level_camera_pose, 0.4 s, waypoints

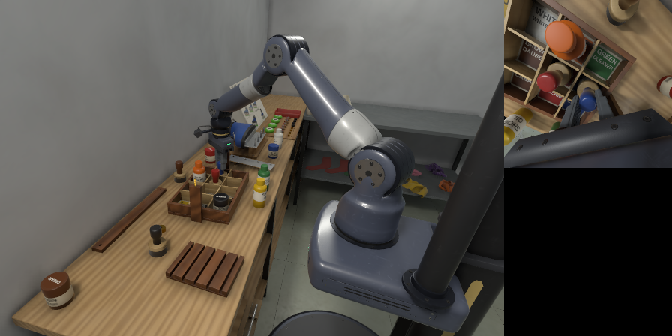R -96 484 975, 1 100 0, -59 1 81, 29. Base. Camera 564, 2 45 89, 100 -5 0
R476621494501600500441501581029 B500500500

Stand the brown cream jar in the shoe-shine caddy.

R476620494501600499442501581040
